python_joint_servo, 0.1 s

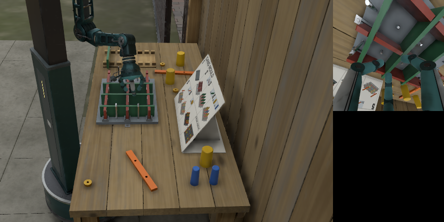R joints 71 -9 112 -20 -76 -130, 167 -284 118, 17 5 -98, 46 88 12, 44, tips 0 -21 152, 36 21 153, -24 14 153. Torso joints 836. Base. Camera -591 -1558 1054, 49 65 -58, 82 -58 5
arm.servo_j([1.237, -0.149, 1.953, -0.348, -1.329, -2.266])
arm.gripper.move(0.044)
arm.move_thumb(0.000, -0.021, 0.152)
arm.move_index(0.036, 0.021, 0.153)
arm.move_middle(-0.024, 0.014, 0.153)
torso.move(0.836)
base.move(0.000, 0.000, 0.000)

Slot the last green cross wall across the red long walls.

arm.servo_j([1.117, -0.185, 1.993, -0.279, -1.381, -2.027])
arm.move_index(0.037, 0.022, 0.153)
